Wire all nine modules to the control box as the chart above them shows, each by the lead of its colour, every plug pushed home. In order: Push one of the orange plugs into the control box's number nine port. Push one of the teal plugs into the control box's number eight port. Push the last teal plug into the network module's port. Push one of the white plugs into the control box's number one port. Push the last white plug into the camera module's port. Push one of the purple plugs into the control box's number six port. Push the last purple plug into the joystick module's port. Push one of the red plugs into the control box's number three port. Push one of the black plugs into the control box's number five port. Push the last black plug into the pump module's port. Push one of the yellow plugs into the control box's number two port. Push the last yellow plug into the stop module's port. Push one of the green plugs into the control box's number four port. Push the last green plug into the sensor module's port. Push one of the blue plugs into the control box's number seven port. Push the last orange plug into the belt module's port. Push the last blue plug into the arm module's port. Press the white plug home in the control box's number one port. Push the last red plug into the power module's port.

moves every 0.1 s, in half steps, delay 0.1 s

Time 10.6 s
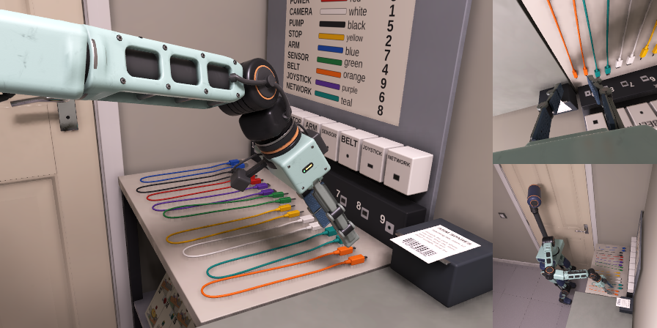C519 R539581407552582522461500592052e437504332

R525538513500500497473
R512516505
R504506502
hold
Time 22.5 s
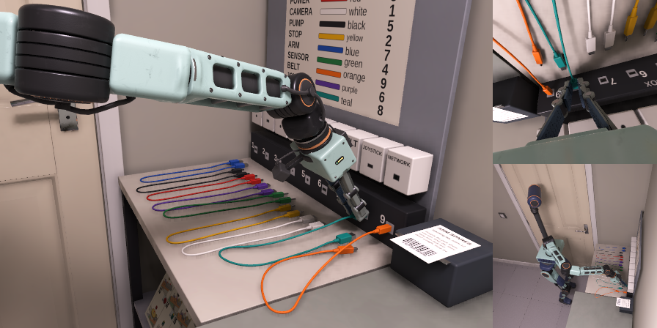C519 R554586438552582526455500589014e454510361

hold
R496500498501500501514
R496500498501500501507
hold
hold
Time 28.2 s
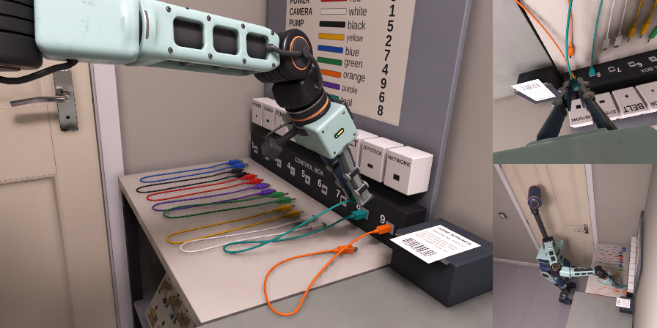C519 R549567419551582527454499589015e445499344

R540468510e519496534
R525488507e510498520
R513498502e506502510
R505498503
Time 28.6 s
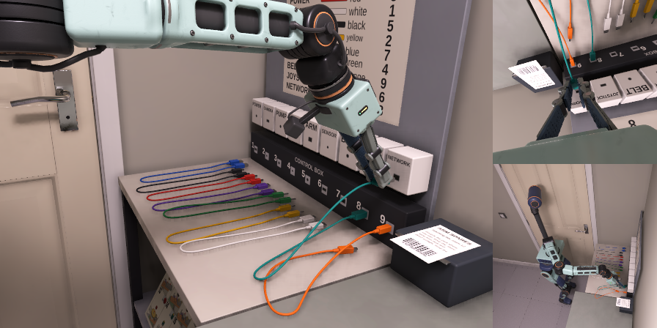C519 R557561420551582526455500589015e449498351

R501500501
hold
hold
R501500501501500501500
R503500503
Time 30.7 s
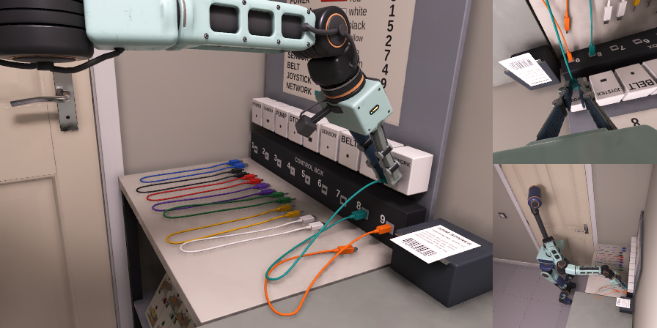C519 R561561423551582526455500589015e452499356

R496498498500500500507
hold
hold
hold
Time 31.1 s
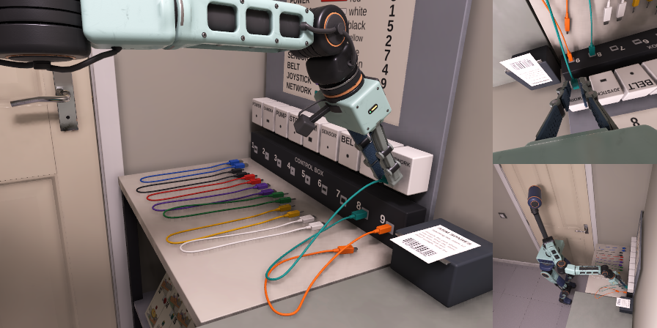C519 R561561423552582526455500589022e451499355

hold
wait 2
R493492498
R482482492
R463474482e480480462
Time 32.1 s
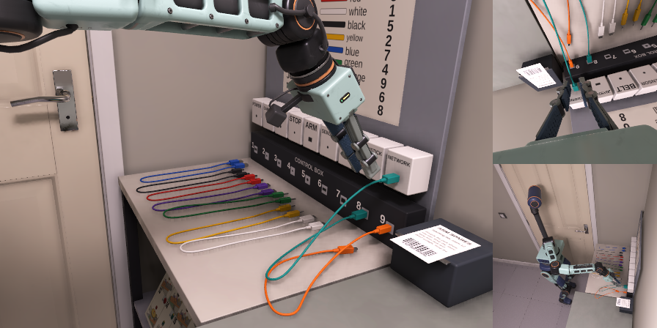C519 R547557419552581526455500589022e445493345

R450556555
R453564565
R453564568e517522522
R455562567
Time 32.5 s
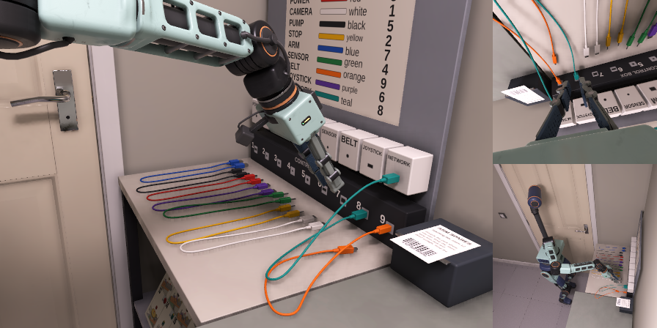C519 R537569431552582526455500589022e445494344

R456562565
R464560562
R473560554e519540531
R488544535
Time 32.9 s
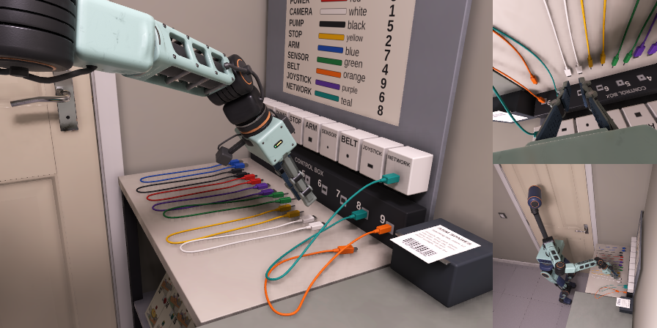C519 R528582445552582526455500589022e449500351

R497528518
R502514506
R503506503
R501502501
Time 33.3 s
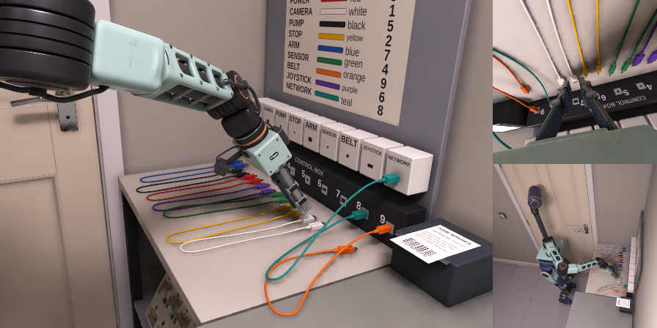C519 R527588448551582526455499590022e452505355

hold
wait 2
R503506500
R507514502499498501500
R510522502
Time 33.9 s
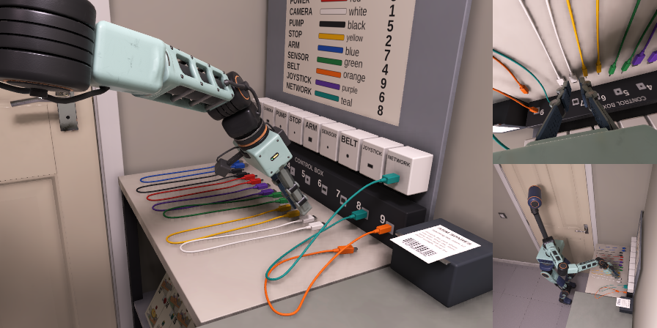C519 R528588448551582526455499589022e452506355

R510524502
R505522503
R503516503
hold
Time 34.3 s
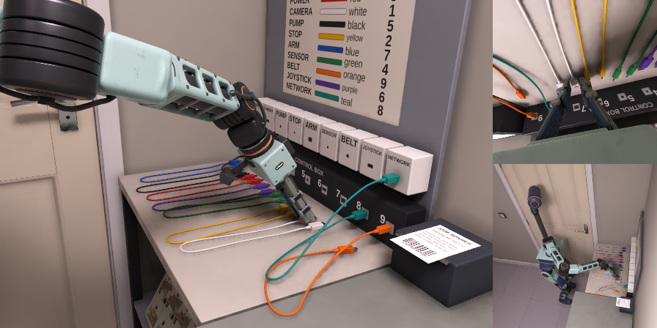C519 R529593449551582526454500589022e453508358

hold
R501500499
R501500499500500500478
hold
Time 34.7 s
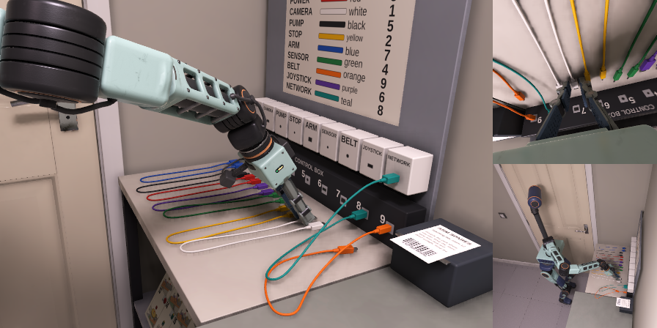C519 R530594449551582526454500589022e453509358

hold
hold
hold
hold
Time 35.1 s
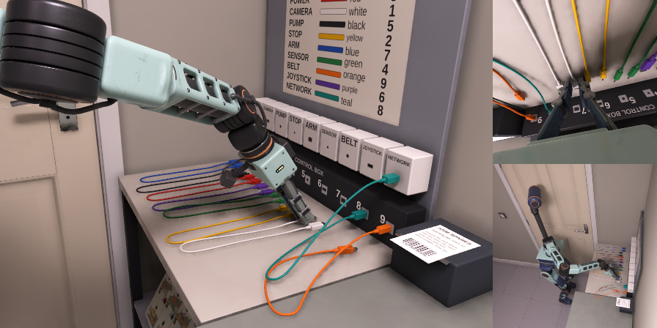C519 R530594449551582526454500589016e453509358

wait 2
R500488500
R500470500500500497500
R500442500e496470493
R498424504e496462496
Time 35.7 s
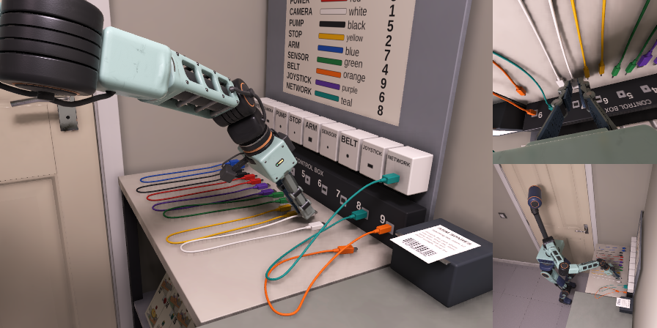C519 R530590449552581526454500589016e453507357

R492426521e500460506
R480440541e506466522
R469468568e514480543
R459488590e519492558
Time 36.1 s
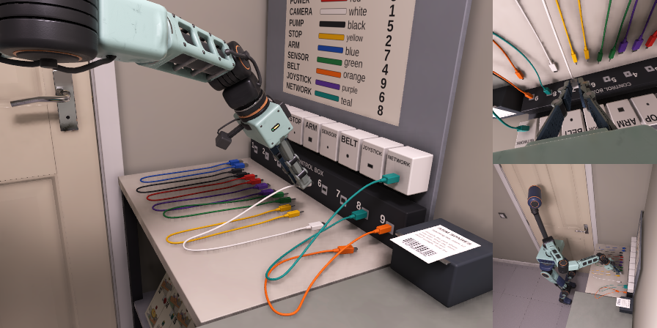C519 R527575455552581526454500589016e452499358

R454500596499500501500e521500569
R454500596e518500572
R454500596e516504579
R454500596e513508582
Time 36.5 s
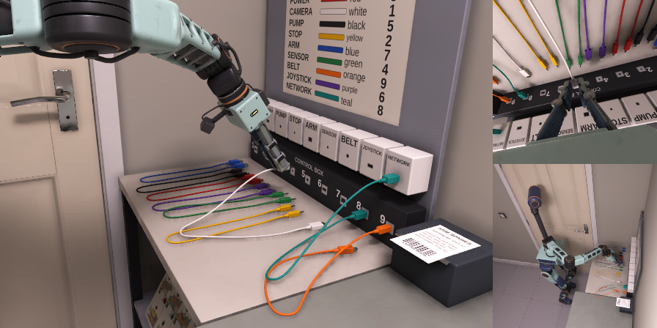C519 R517574476551582526455500589016e457498373

R454502599501500501500
R454500599
R456500595e500506588
R453498598e496510592
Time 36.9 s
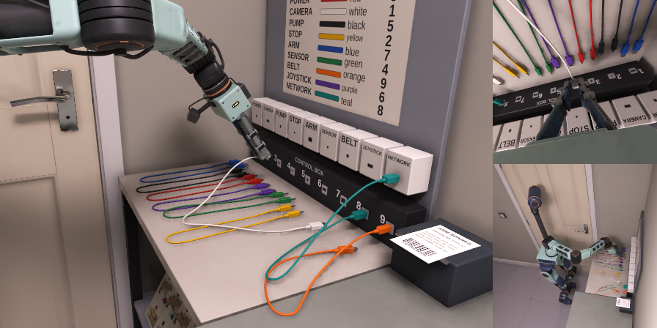C519 R507574498550582526455500589016e459498392

R453500598500500500500e490512591
R454500596e484510591
R454500596e479508594
R456502595e473510593
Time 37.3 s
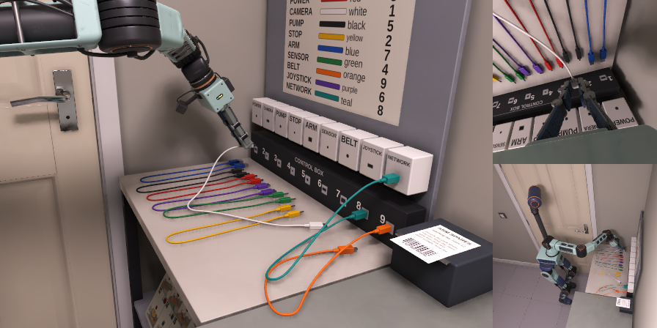C519 R496575519550583525455500589016e457501412

R471512585e472520580
R489526569e473526569
R515540548e478532551
R532548530
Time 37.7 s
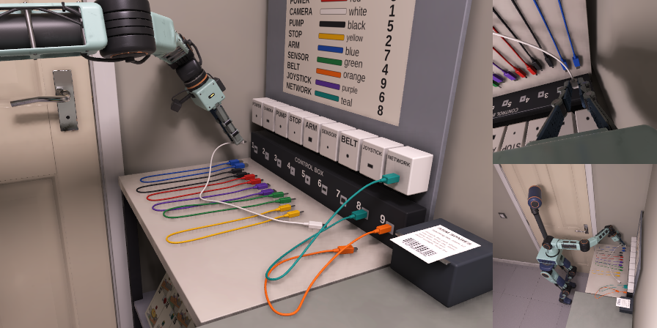C519 R491579537550583525455500589016e450504431

R532536515
R521520508
R511506504500500500500
R506502500
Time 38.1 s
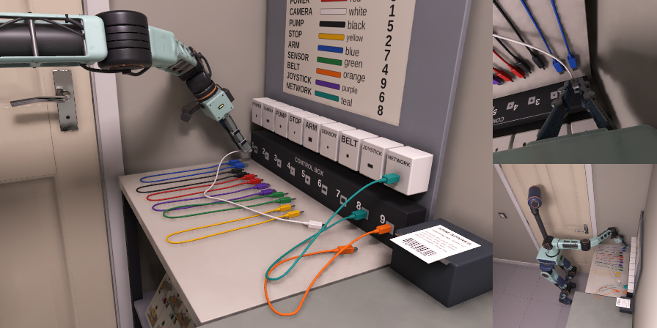C519 R497585540550583526455500589016e447510436

R503502500
hold
hold
hold
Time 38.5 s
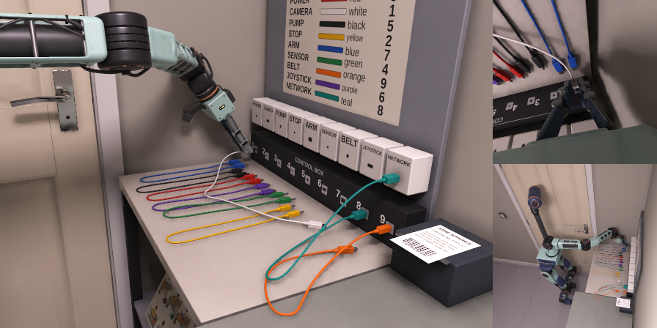C519 R497586540550583525455500589016e447510437

R501498501
R504498504
R508500506
R511500506
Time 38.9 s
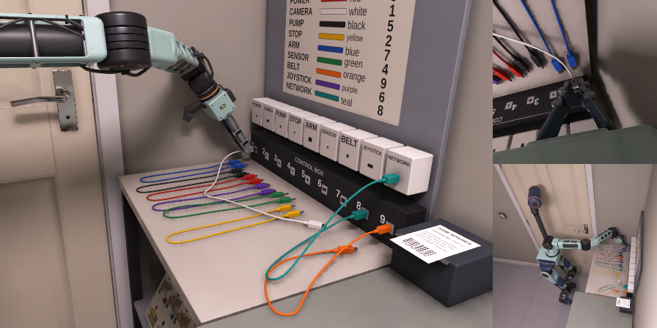C519 R498585541550583525455500589016e447510438

R514500507
R518500508
R519500510
R521500508
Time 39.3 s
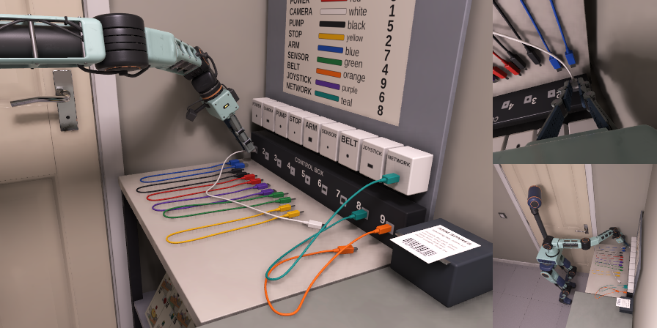C519 R499585542549583525455500589016e445511440

R517500507
hold
R507500502
R499500499
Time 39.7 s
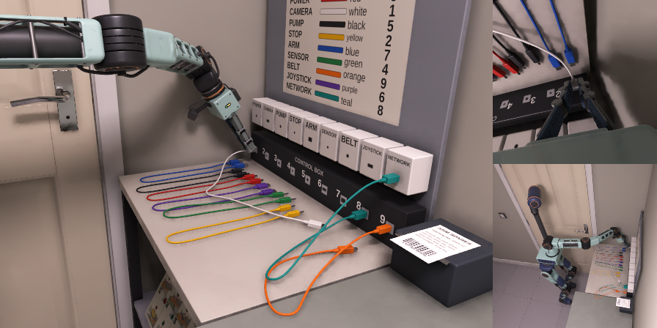C519 R500585542549584524455500589015e444512441

R497500497
hold
hold
R499498499499500501514
R499498499499500501506e499504501
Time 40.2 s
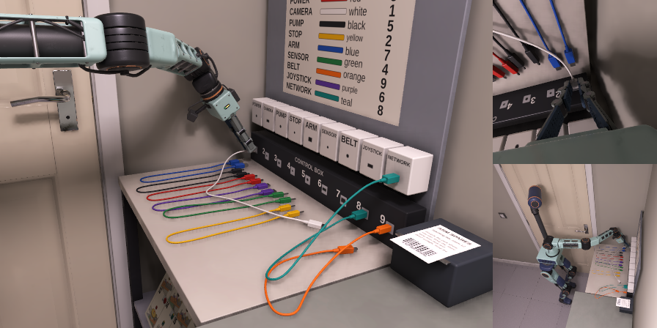C519 R500585542550583526455500589016e445511440

Re500506497
hold
hold
R500500500
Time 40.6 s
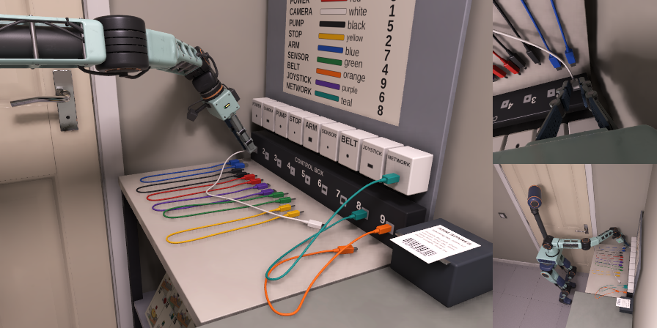C519 R500585542549583525455500589022e445512440

hold
hold
hold
R493490495501500499500
R485476492
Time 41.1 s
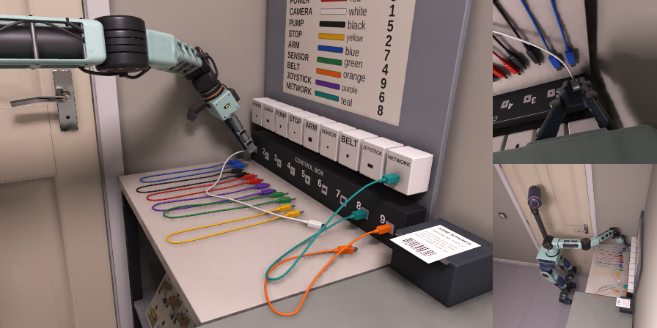C519 R500585542549583525455500589022e445512440

R471452485500500497500
R459436480500500497500e518456468
R450424477e516454464
R449418473
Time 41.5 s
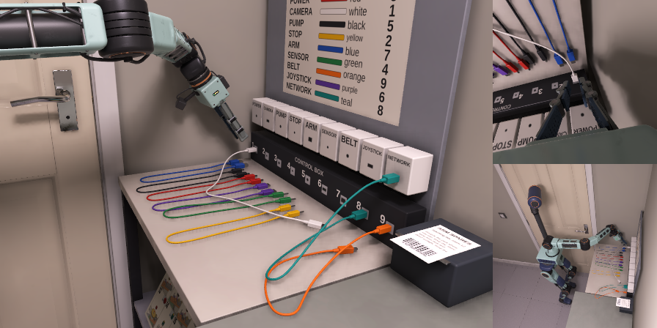C519 R492574538551582526454500589022e449505434

R448414471
R452420467
R470440454499502501500e510458454
R493464434e518478439
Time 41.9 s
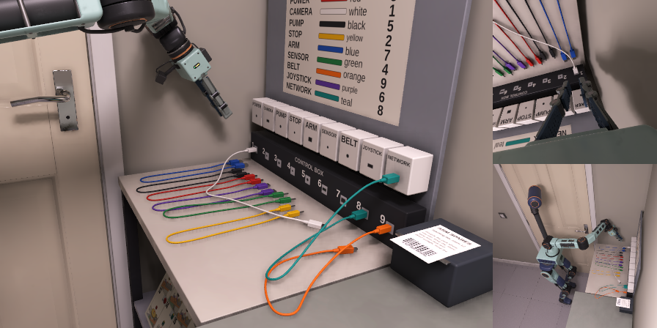C519 R482556531552581526454500589022e451492426

R514488416e522486422
R526502405500502503500e521490409
R530508401e517494408
R532510400499502501500e512494404
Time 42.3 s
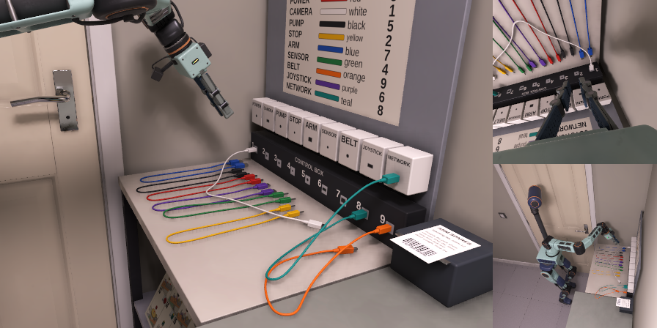C519 R485554512552582526456500590022e455488409

R532510400e506496407
R533508399500504500500e500496406
R533508401e494496406
R533508399e490502407
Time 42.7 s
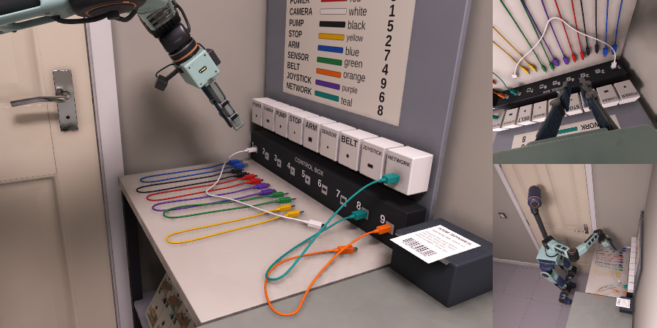C519 R493556490552581525457500590022e457487388

R532510400499502501500e485502407
R532510400e479500409
R530508401499502501500e476504415
R532508400e470504415
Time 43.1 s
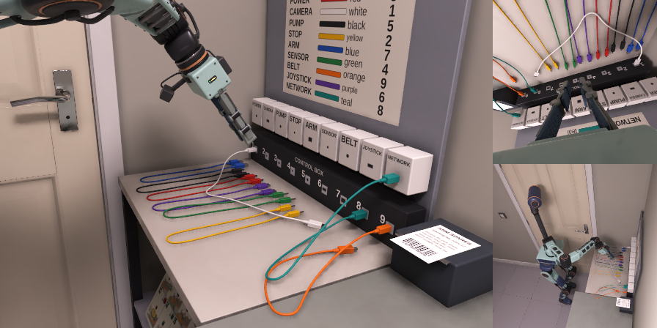C519 R500558468552582525458500591022e453487367

R532510400500502500500e465502419
R532508400500504500500e464504425
R532508403e461506428
R530508410e461506438
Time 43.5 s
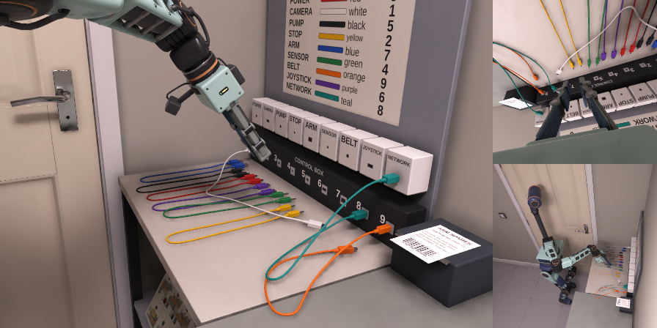C519 R507560446553582524460500591022e446488348

R524506428e468504451
R514504456499502499500
R507502478
R503502492
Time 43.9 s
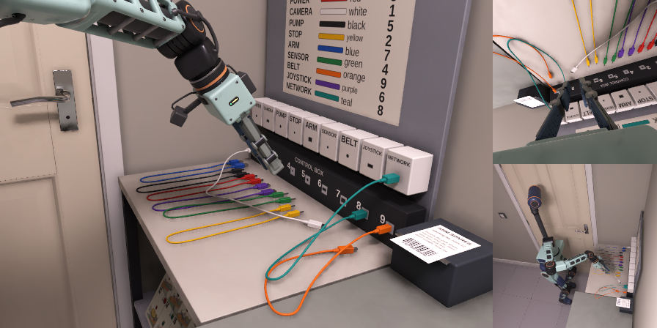C519 R511561433553582523460500592022e439489337

hold
R500500500
hold
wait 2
R505506503500506500500
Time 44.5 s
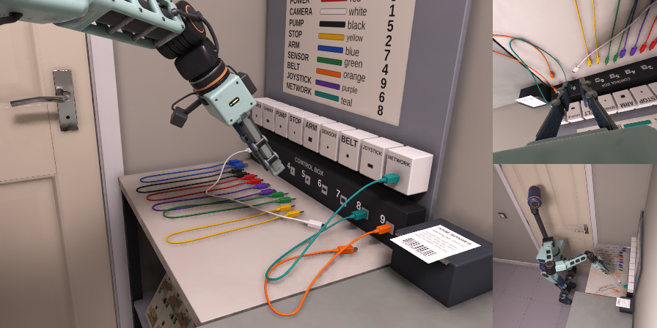C519 R511561432553582523460500592022e438489337

R509512508500512500500
R516522515500522500500
R522530518500530500500
R524534521500532500500
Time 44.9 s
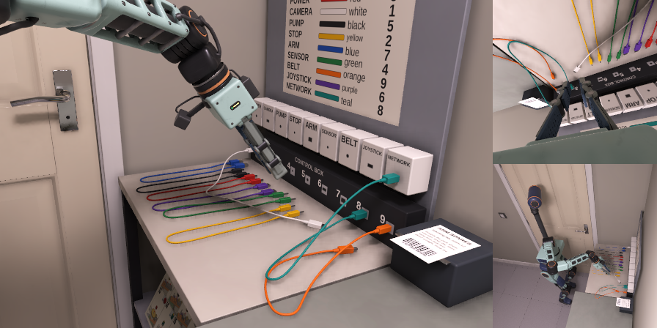C519 R513564434555582518469500595022e442490341

R524532521500532500500e540528563
R524534521500534500500
R526536523500534500500
R526534523500534500500
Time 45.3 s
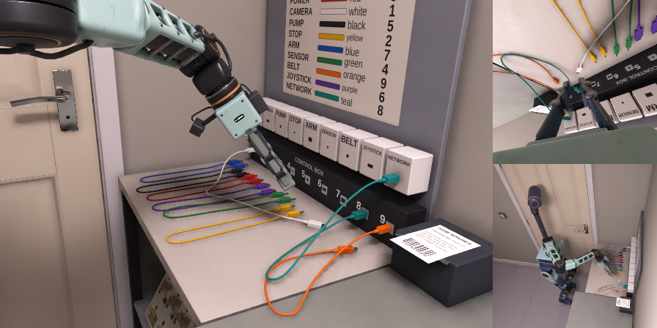C519 R519571439557582503494500600022e450496355

R526534523500534500500
R526534523500534500500
R524534521500534500500e520532573
R524536519500530500500e516538569
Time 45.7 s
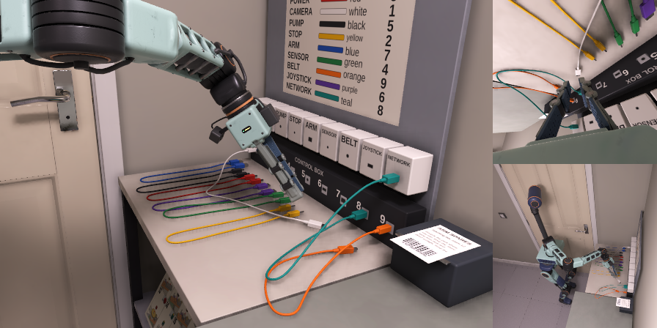C519 R525579444556582489520500598022e457501371

R525536513499526499500
R521530506499516499500
R514522501500506500500
R509512498501502499500
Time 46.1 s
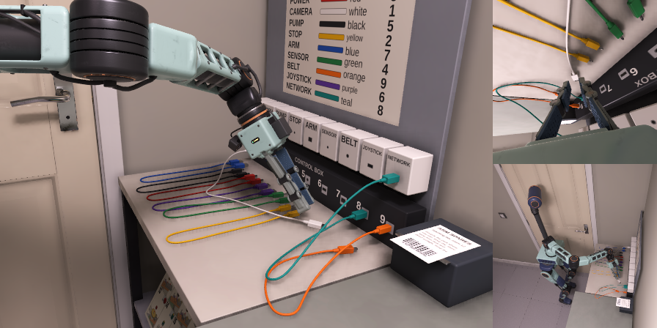C519 R530586447552582477538501592022e459508384

hold
hold
R500500500
hold
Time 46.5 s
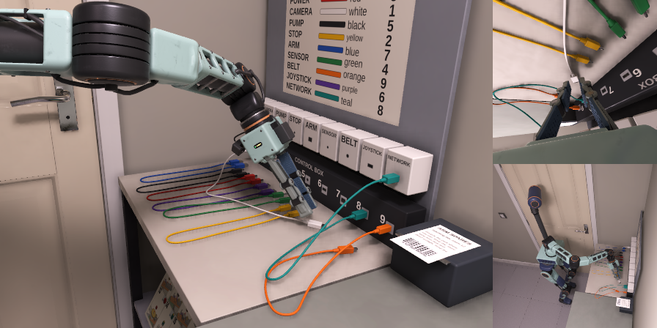C519 R531588447553582477539500592022e459508384

hold
R504506499500496500500
R507512496500492500500
R509520495500492500500
R509522495
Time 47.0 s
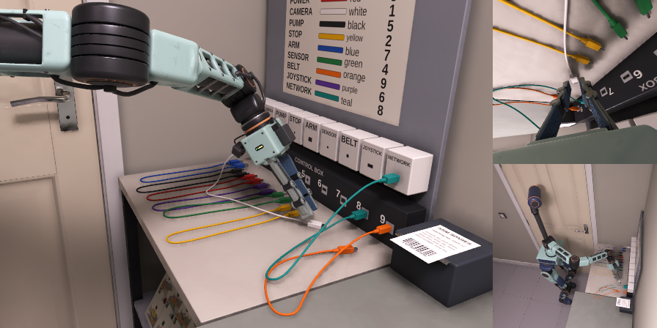C519 R532589446553582479537500593022e459509383

R506520498500498500500
R503514500
R500506500
R501502499
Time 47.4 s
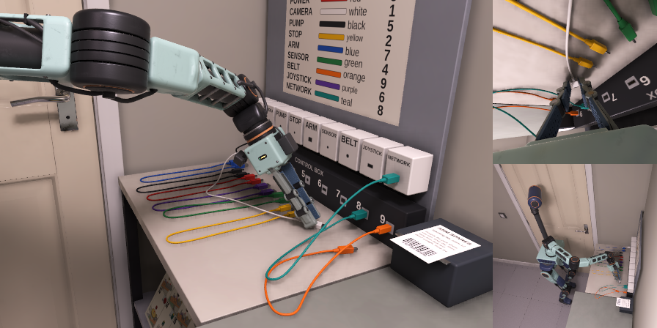C519 R533593446554582480534500594022e459511383

hold
R500500500500500500478
hold
hold
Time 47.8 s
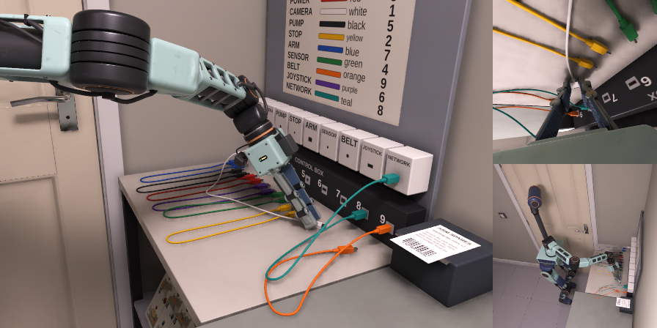C519 R533594446554582480534500594019e459511383

hold
hold
hold
R496490501e503500495
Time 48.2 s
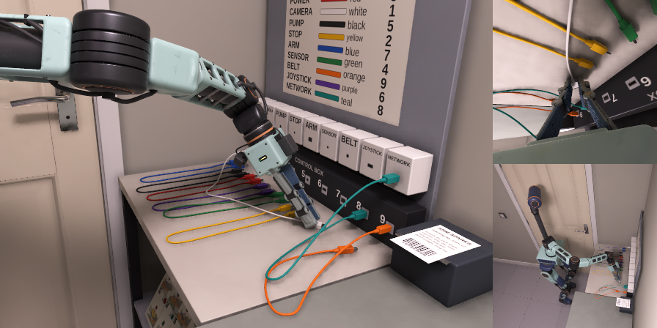C519 R533594446554582480534500594016e459511383

R490478504500496500500e499490490
R478458509500488500500e499476477
R467440514500480500500e496462469
R456434520500474500500e492456461
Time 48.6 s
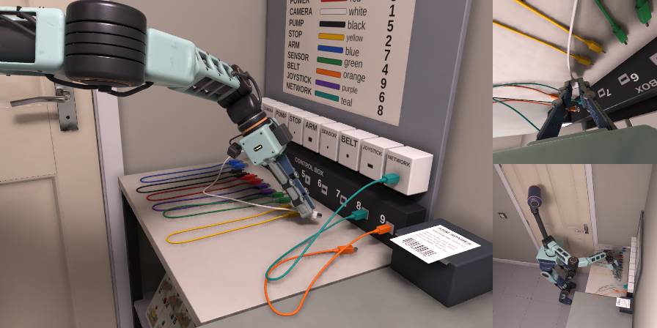C519 R529587447555582484528500596015e459508380

R454430530501470501500e491452465
R456446553500470503500e496468493
R464458577499472501500e503480524
R469476594499474501500e507488550
